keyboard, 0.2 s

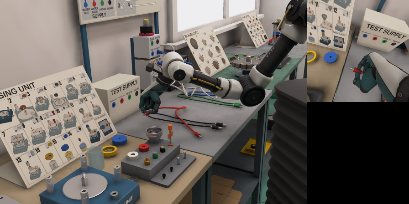R -37 473 1159, -8 93 -37, -70 21 68, 1, tips 17 35 106, 19 58 108, 6 45 63, -10 43 56, -22 42 50. Base. Camera 548, -1 34 94, 100 4 0

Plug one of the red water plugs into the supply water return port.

> a1 f1 s1 x1 B 31 3 0.0
